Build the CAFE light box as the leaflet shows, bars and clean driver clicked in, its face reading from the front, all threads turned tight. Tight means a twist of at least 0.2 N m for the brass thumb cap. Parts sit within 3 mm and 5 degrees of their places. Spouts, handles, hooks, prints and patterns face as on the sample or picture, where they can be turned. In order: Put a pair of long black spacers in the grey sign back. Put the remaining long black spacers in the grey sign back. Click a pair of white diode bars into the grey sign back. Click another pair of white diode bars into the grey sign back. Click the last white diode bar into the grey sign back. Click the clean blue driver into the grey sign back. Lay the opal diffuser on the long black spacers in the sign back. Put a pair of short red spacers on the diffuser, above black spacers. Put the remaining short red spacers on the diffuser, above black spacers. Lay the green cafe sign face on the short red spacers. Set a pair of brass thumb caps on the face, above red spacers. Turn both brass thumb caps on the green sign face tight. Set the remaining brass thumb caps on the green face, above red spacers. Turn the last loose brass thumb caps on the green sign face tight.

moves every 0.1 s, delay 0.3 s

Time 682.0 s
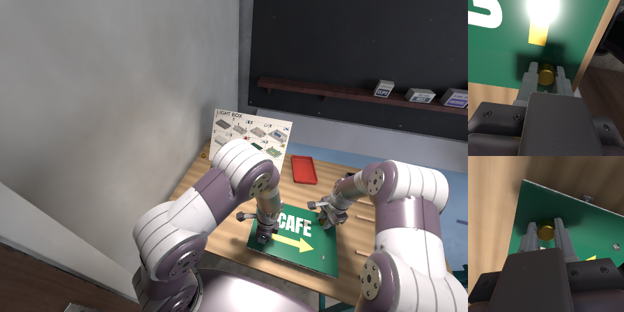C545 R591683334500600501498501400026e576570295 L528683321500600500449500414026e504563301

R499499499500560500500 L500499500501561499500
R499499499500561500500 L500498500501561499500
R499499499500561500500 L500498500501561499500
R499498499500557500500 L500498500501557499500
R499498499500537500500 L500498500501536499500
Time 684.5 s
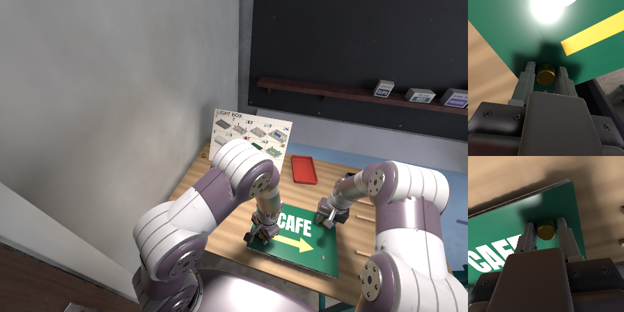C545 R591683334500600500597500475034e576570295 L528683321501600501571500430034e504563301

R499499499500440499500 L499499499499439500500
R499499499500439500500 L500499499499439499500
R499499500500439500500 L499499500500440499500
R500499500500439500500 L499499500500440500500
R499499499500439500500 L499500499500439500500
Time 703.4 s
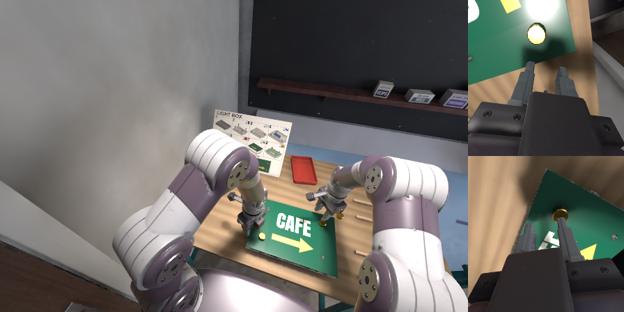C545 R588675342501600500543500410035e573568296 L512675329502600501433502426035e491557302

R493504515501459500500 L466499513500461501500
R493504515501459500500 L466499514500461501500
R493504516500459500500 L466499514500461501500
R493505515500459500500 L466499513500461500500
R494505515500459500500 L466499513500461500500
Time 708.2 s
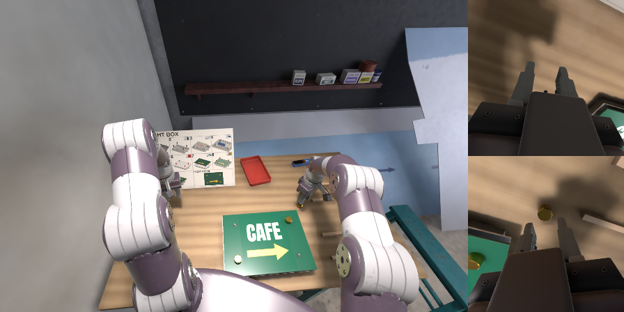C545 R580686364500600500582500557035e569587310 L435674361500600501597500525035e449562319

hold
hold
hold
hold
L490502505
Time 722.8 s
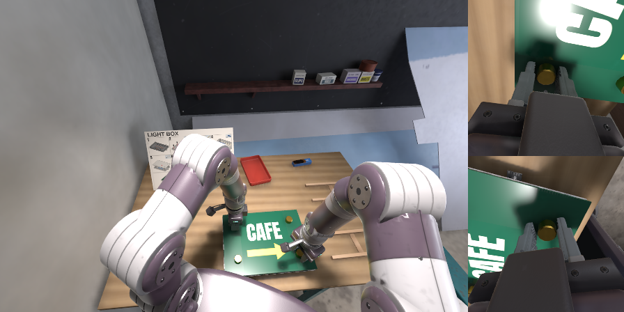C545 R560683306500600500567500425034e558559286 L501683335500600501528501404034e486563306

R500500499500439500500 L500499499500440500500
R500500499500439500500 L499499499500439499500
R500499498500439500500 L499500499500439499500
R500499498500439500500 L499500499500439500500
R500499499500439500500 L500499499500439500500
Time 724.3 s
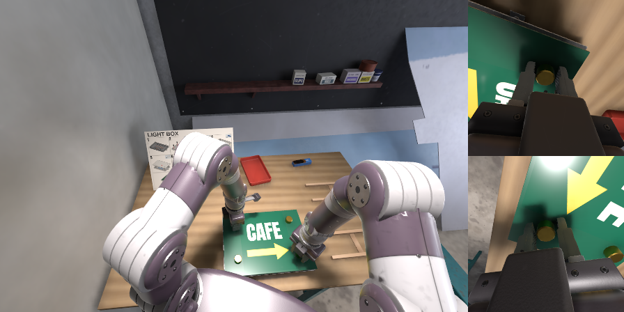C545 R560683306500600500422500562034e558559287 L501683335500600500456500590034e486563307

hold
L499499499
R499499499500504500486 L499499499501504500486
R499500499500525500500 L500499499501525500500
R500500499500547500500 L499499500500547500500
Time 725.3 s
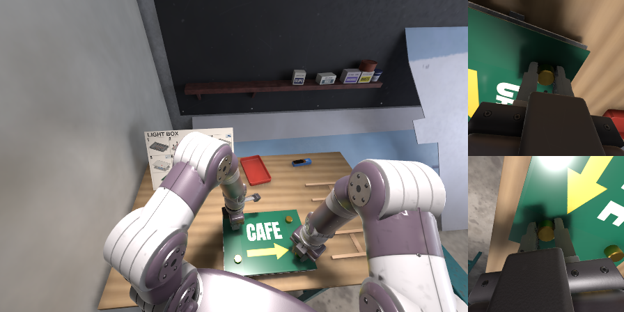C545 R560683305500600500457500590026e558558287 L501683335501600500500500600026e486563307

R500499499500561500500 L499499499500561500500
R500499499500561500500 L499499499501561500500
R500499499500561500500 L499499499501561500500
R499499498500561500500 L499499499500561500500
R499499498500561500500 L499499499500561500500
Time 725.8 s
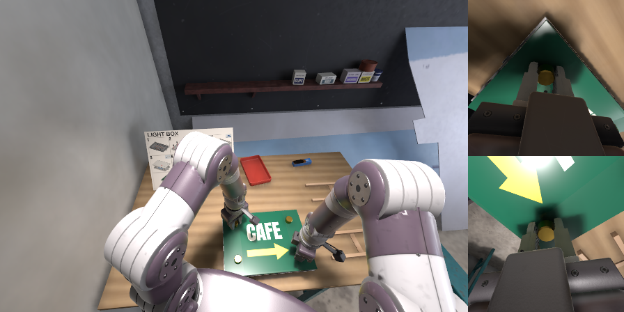C545 R560683306500600500561500579026e558558287 L501683335501600500589499545026e486563307

R499499498500561500500 L499499499501561500500
R499499498500561500500 L499499499501561500500
R499499498500561500500 L499499499500561500500
R499499498499561500500 L499498499500561500500
R499499498500561500500 L499498499501561500500
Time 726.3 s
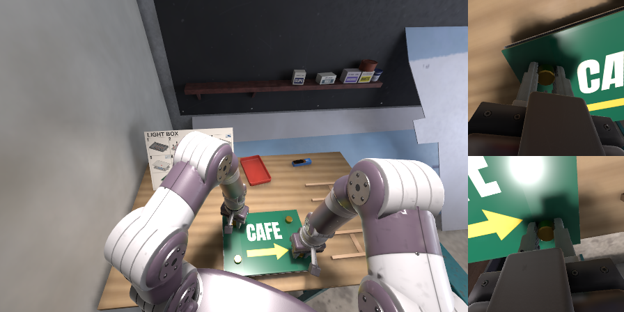C545 R560683306500600501598500481026e558558287 L501683335501600501580500440026e486563307

R499499498500561500500 L499498499501561500500
R498499498500561500500 L499498499500561500500
R498499499500561500500e499501497 L499498499501561500500e500500501
R498499499500561500500 L499498499501561500500
R498499499500561500500 L499498499501561500500
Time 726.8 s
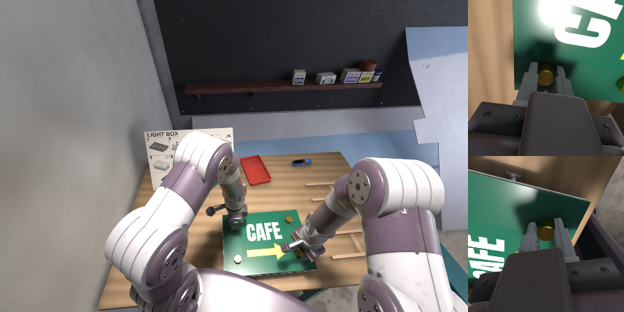C545 R560683305500600501527501404026e558558287 L501683334501600500483500401026e486563308

R498499499500561500500 L499498499501561500500
R498499499500561500500 L499498500501561500500
R498499499500560500500 L499498500501561500500
R498499499500557500500 L499498500501557500500
R499499499500536500500 L499498500500536500500
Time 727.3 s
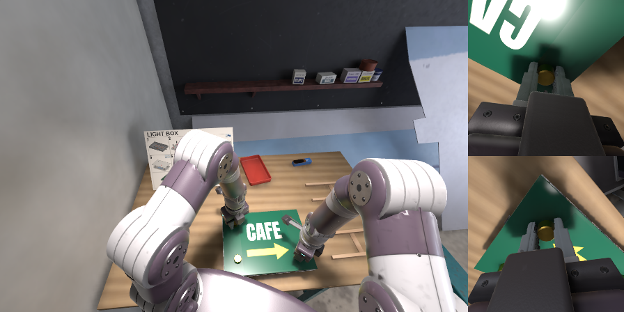C545 R560682305500600500426500432026e558558287 L501682334500600500404500471026e486562308

R499499500500514500500 L499498500500514500500
hold
hold
hold
hold
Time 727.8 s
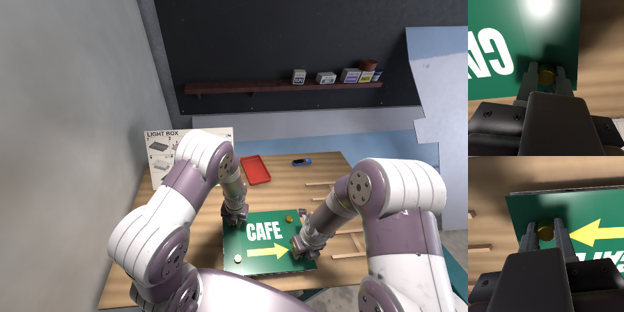C545 R560683306500600500402500480026e558558287 L501682335500600500403500525026e487562308

R498499500500475500510 L499498500501475500510
R498499500500451500508 L499498500501450500508
R498499500500440500500 L499498500500439500500
R499499499500439500500e500500501 L499499499500439500500e498502497
R500499499500439500500 L499500498500440500500
R500499498499439500500 L500499499500439500500
R500499499499439500500 L500499499500439500500
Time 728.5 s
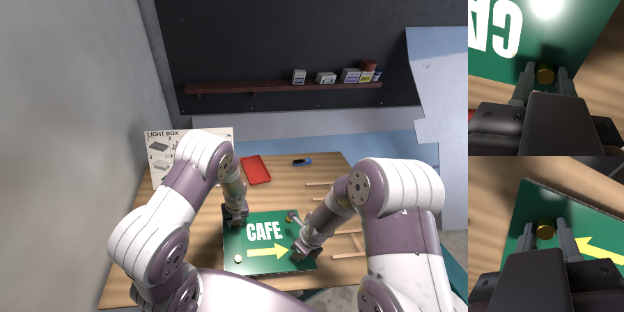C545 R560682306500600501435501424034e558558287 L501682335500600501409500459034e487562308

R500499499500439501500 L500499500500439500500
R500500499500439501500 L500500499500439500500
R500499499500439500500 L500499499500439500500
R500499499500439500500 L500499498500439500500
R500499499500439500500 L499499499500439500500
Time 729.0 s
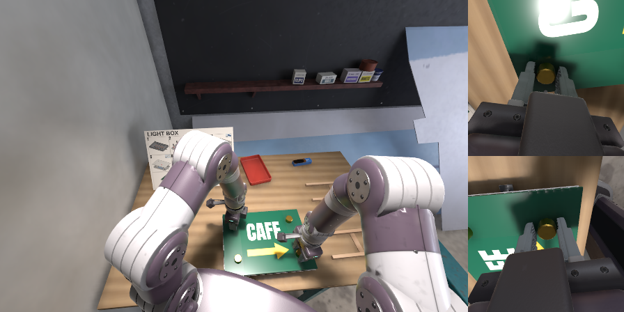C545 R560682306500600500539500408034e558557288 L501682335500600500495500400034e486562307

R500500499500439500500 L499500499500439500500
R499499500500440500500 L500499499500440500500
R499499499500439500500 L500499499500439500500
R500499499500439500500 L500499499501439500500
R500500499500439500500 L500499499501439499500
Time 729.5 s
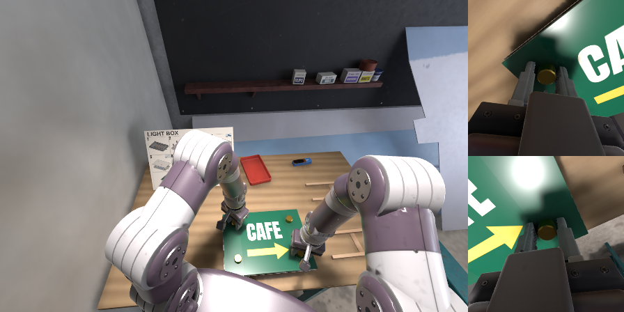C545 R560682306500600500600500493034e558557288 L501682335500600500587500451034e486562308

R500500499500439500500 L500499499500439499500
R500499499500439500500 L499499499500439500500
R500499499500439500500 L500500500500439500500
R500499499500439500500 L500500499500440500500
R500499499500439500500 L500499499500439499500
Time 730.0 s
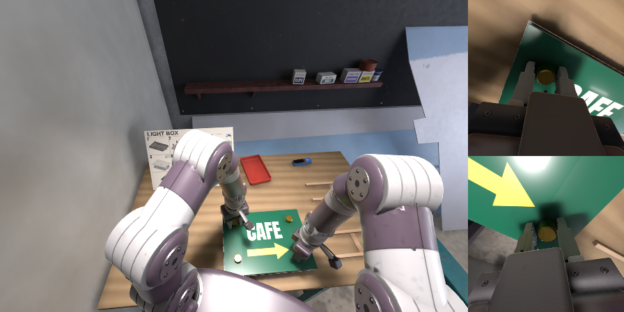C545 R560682306500600500551500586034e558557289 L501682335500600501583499556034e486562308

R500499499500439500500 L500499499500439500500
R500499499500439500500 L500499499500439500500
R500500499500440500500 L500499499500439500500
R499500499500444501500 L499499499501443500500
R499499500500464501500 L499499499500464500500
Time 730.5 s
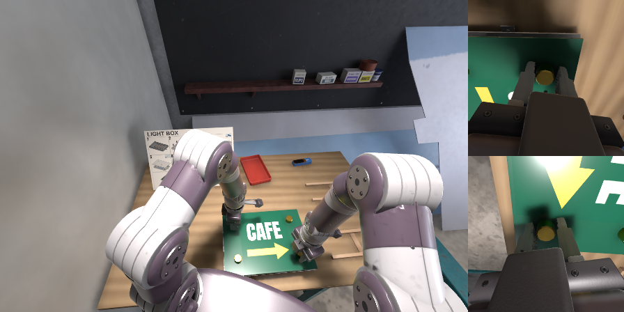C545 R560682306500600500446500584034e558557289 L501682335500600500488500599034e487562308

R500499499500486500500 L500499499500486500500
hold
hold
R500499499500524500486 L500499499500525500486
R500499499500549500500 L500499499500550500500
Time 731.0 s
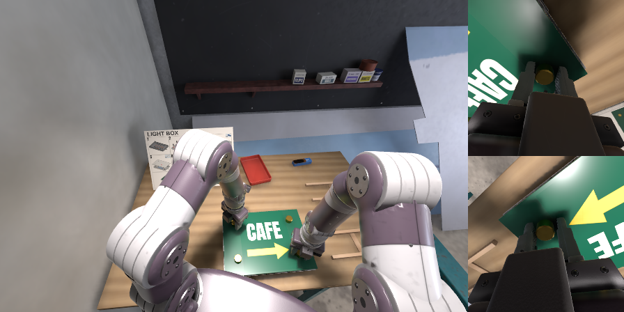C545 R560682306500600500406500534034e558557290 L501682335500600500429500571034e487562308

R500499499501560500500 L500500499500561500500
R500499500500561499500 L500500500500561500500
R500499500500561500500 L500500500500561500500
R500499500500561500500 L500499499500561500490
R500499499500561500490 L500499499500561500500
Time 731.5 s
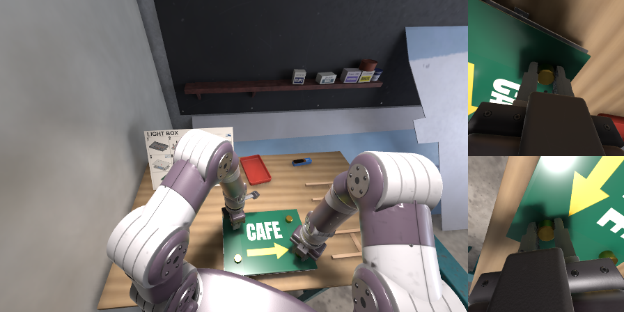C545 R560682306500600500447500585026e558557290 L501682335500600500489500599026e487562308

R500499499500561499500 L500499499500561500500
R500499499500561499500 L500499499500561500500
R500499499500561500500 L500499499500561500500
R500499499500561500500 L500499499500561500500
R500499499500561500500 L499499499500561500500
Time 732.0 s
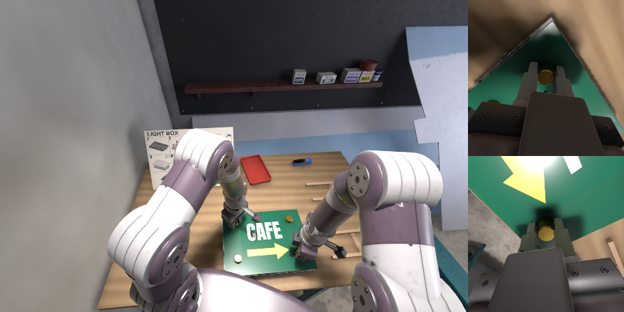C545 R560682305500600500552500586026e558557290 L502682335500600501584500554026e487562308

R499499499500561500500 L499499499500561500500
R499499499500561499500 L499499499500561500500
R499499498500561499500 L499499499500561500500
R499499498500561500500 L499499499500561500500
R499499498500561500500e500500497 L499499499500561500500
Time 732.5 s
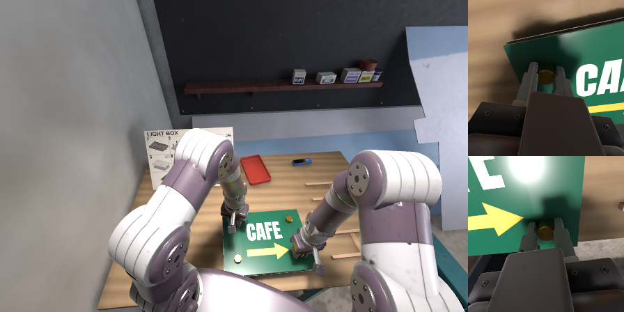C545 R560682306500600500600500492026e558557290 L501682335500600501586500449026e486562308

R499499499500561500500 L499499499500561500500
R499499499500561500500 L499499499500561500500
R499499499500561500500 L499499499500561500500
R499499499500561500500 L499499500500561500500
R498499499500562500500 L499499500500561500500
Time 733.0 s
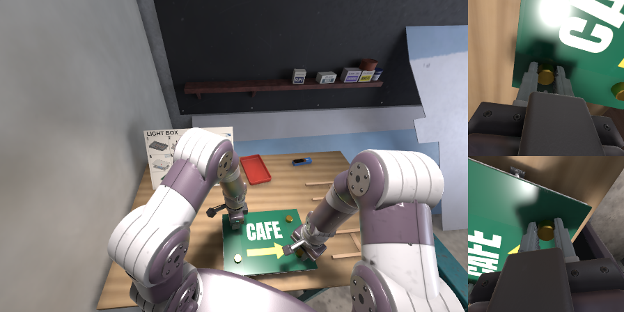C545 R560682306500600500538500408026e558556290 L501681335500600500494500400026e486561308

R498499499500561500500 L499499500500560500500
R498498499500561500500 L499499500501561500500
R499498499500561500500 L499499500501561500500
R499498500500557500500 L499499500500557500500
R499498500500537500500 L499499500500536500500
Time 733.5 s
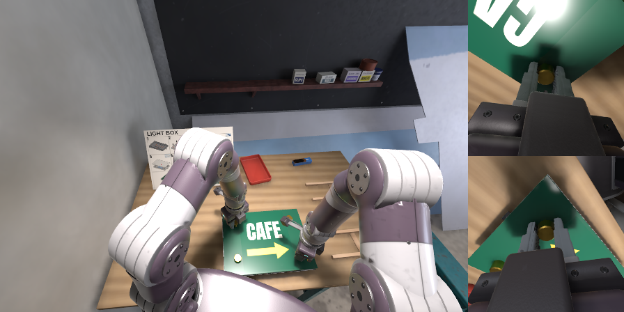C545 R560682306500600501435500424026e558556290 L501681335500600500408500460026e486561308

L499498500501514500500
hold
R499498500500500500500
L499498500500500500500
hold
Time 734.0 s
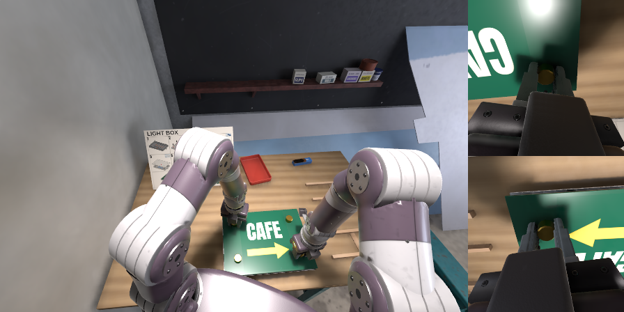C545 R560682305500600500402500480026e558556291 L501681335500600501403500525026e487561308

hold
R499498500500475500510 L499498500500475500510
R498498500500451500508 L499498500500451500508
R498499499500440500500 L499499499500440500500
R499500499500439500500 L499500499500439500500
R500499499499439500500 L500500499500439500500
R500499499500439500500 L500499499500439500500
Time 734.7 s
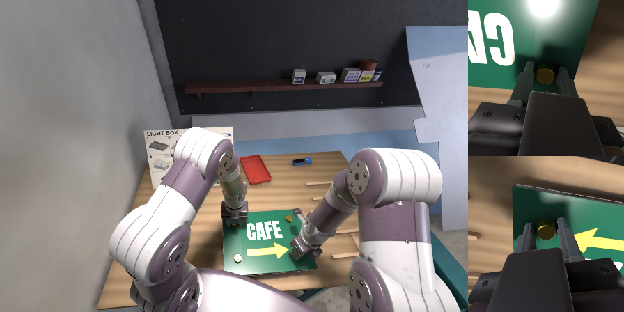C545 R560681306500600501420500440034e558556290 L501681335500600501402500481034e487561308

R500499499500439500500 L500499499500439500500
R500499498500439500500 L500499499500439500500
R500499498500439500500 L500499499500439500500
R500500499500439500500 L500499499500439500500
R500500500500439500500 L500499499500439500500
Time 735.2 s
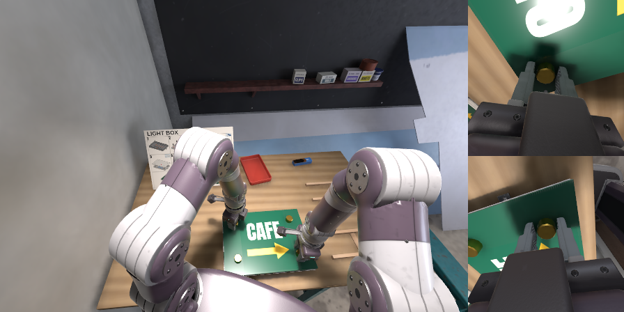C545 R560681306500600500518500402034e558556291 L501681335500600501473501404034e487561308

R499499499499439500500 L499500499500439500500
R500499499499439500500 L499500499500439500500
R500499499500439501500 L500499499500439500500
R500500499500439501500 L500499499500440499500
R500499499500439500500 L500499499500440499500
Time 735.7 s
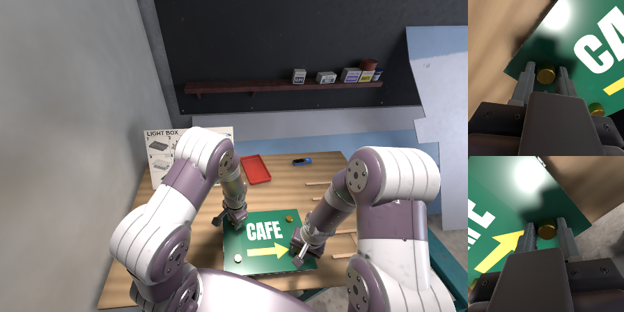C545 R559681306500600500596500472034e558556291 L501681335500600501574500433034e487561308

R500499499500439500500 L500499499500439500500
R499499499500439500500 L500499500500439500500
R500500499500439500500 L500499500500439500500
R500499499500440500500 L500499499500439500500
R500499499500440501500 L500499499500439500500
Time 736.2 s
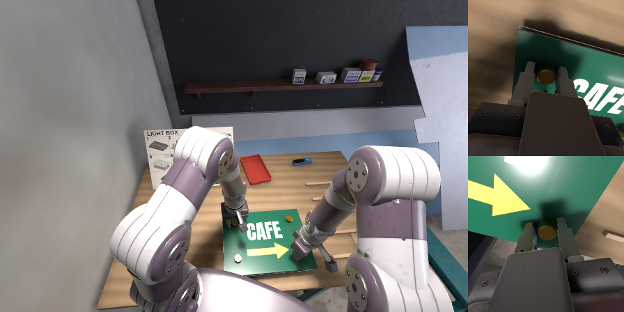C545 R560681306500600500568500573034e558556292 L501681335500600500593500536034e487561309

R500499500500439501500 L500499499500439500500
R500500499500439500500 L499499499500439500500
R500499499501439500500 L499500499501439500500
R499499499501439501500 L500500499501439500500
R500499500500443501500 L500499499500443500500
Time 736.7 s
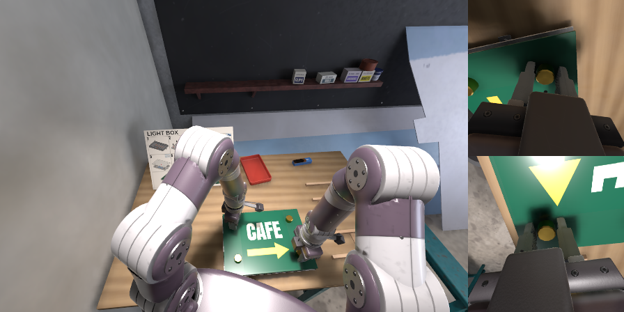C545 R560681306500600500466500594034e558556292 L501681335500600500510500600034e487561309

R500500499500464500500 L500499499500464500500
R500500499500486500500 L500499499500486500500
hold
hold
R500499499500525500486 L500499499500525500486
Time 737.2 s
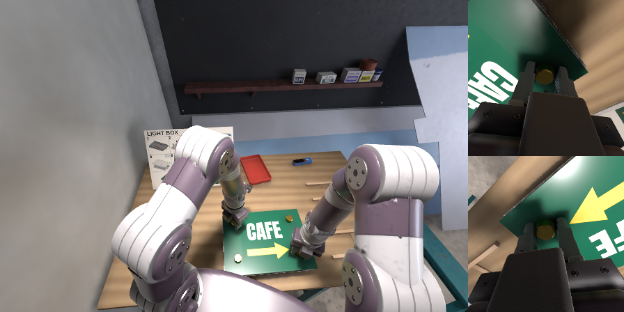C545 R560682306500600500406500534034e558556292 L501681335500600500430500571034e487561309

R500499498500549500500 L500499499500550500500
R500499499500560500500 L500499500501561500500
R500499500500561499500 L500499500501561500500
R500499499500561499500 L500499499500561500500
R500499499500561499500 L500499499500561500490
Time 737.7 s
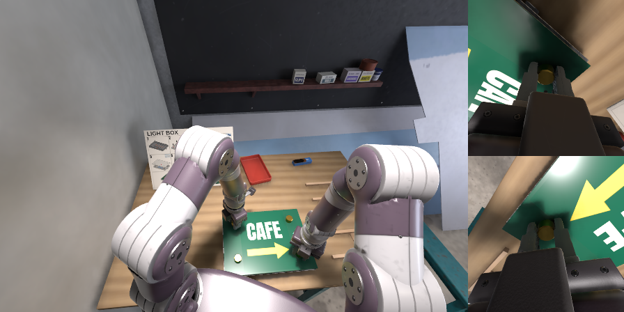C545 R560681305500600500430500571026e558556292 L501681335500600500468500595027e487560309

R500499499500561500490 L500499499500561500500
R500499499500561500500 L500499499500561500500
R500499499500561499500 L500499498500561500500
R500499499500561499500 L500499498500561500500
R500499498500561499500 L500499498500561500500
